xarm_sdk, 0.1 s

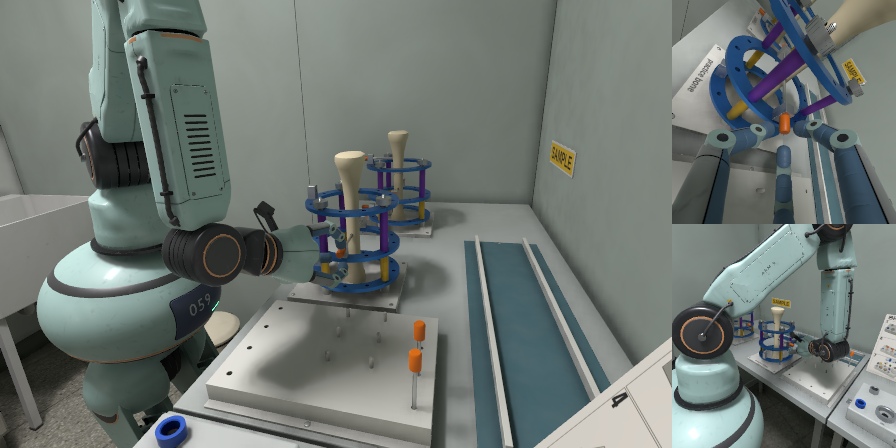R 376 16 88, 37 85 -38, 91 -26 31, 26, tips 0 -21 147, 18 10 147, -18 10 147. Base. Camera 560 -535 349, -29 90 -33, 96 29 -6
arm.set_servo_cartesian([376.4, 15.7, 87.6, 140.3, -60.7, 110.2])
arm.set_gripper_position(156)
arm.move_thumb(0.0, -20.9, 146.6)
arm.move_index(18.5, 10.2, 146.6)
arm.move_middle(-18.5, 10.3, 146.7)
base.move(0.0, 0.0, 0.0)

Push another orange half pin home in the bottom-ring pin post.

arm.set_servo_cartesian([378.4, 2.8, 89.9, 141.4, -59.6, 109.5])
arm.set_gripper_position(173)
arm.move_thumb(0.0, -22.9, 146.6)
arm.move_index(19.5, 11.2, 146.6)
arm.move_middle(-19.5, 11.3, 146.7)
